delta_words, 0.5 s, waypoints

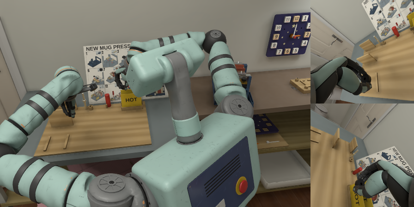R -158 513 934, -1 100 0, -78 0 62, 16, tips 13 25 104, 17 53 105, 3 55 105. L -331 513 742, -1 100 0, 66 0 -75, 17, tips 13 -24 104, 17 -55 105, 3 -52 105. Base. Camera 688, -2 54 84, 100 3 0

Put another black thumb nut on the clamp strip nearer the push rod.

R left 1 tipaway 0 close 14t501511497i500493498m500495498 L right 0 cw 1 close 15t501489497i500509498m500504498 B501457482
